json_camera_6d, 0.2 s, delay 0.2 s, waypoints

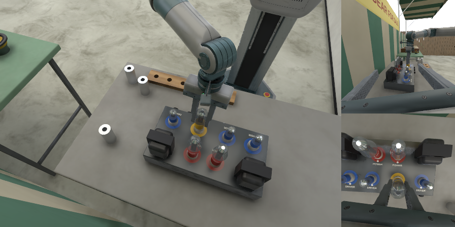R 101 22 656, -2 60 80, -91 -35 24, 37. L 518 80 466, -99 -6 14, 11 -90 42, 128. Base. Camera 701, -2 -53 -85
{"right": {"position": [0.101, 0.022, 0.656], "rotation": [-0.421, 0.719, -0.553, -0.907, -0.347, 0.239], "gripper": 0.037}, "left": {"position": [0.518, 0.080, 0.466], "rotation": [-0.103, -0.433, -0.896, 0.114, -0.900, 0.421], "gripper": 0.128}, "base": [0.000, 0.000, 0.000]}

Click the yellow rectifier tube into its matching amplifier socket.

{"right": {"position": [0.101, 0.026, 0.661], "rotation": [-0.413, 0.720, -0.558, -0.910, -0.344, 0.229], "gripper": 0.000}, "left": {"position": [0.518, 0.080, 0.466], "rotation": [-0.103, -0.434, -0.895, 0.114, -0.899, 0.423], "gripper": 0.128}, "base": [0.000, 0.000, 0.000]}
